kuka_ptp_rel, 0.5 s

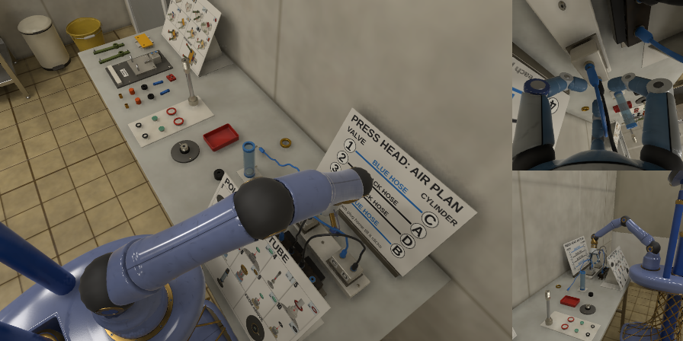R joints 27 53 24 81 3 57 -138, 582 -23 125, -6 38 -92, -56 75 35, 34, tips 0 -25 132, 22 12 133, -21 12 133. Torso joints 595. Base. Camera 160 -317 982, 35 47 -81, 80 -60 0

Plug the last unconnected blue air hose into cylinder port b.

PTP_REL {A1 -15.49, A2 -4.73, A3 -12.59, A4 6.56, A5 -10.77, A6 -9.89, A7 21.45}
GRIP(33.9)
